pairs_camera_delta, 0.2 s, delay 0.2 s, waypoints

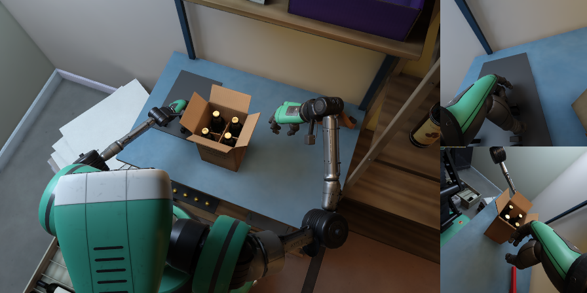R 204 -50 1191, 8 40 91, -93 -31 22, 23, tips 15 28 125, 24 65 126, 7 66 126, -10 40 66, -22 39 59. L -131 -132 1625, 42 40 82, -14 91 -38, 59, tips 14 5 123, 15 -96 125, 7 -44 74, -9 -40 66, -21 -39 60. Base. Camera 1448, -8 -39 -92

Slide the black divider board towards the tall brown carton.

R: position x=+0 y=+0 z=+1 rotation rx=-0.1 ry=+0.0 rz=+0.0 grip=+1 thumb thumb_x=+0 thumb_y=+0 thumb_z=+0 index index_x=+0 index_y=+1 index_z=-1 middle middle_x=-1 middle_y=+0 middle_z=+0 ring ring_x=+0 ring_y=+0 ring_z=-1 little little_x=+0 little_y=+0 little_z=+0 | L: position x=-3 y=-9 z=-29 rotation rx=-0.4 ry=-0.3 rz=-0.3 grip=-8 thumb thumb_x=+2 thumb_y=-6 thumb_z=+1 index index_x=+0 index_y=+4 index_z=+1 middle middle_x=+0 middle_y=+0 middle_z=+0 ring ring_x=+0 ring_y=+0 ring_z=+0 little little_x=+0 little_y=+0 little_z=+0 | base forward=+0 left=-1 turn_left=+0.0
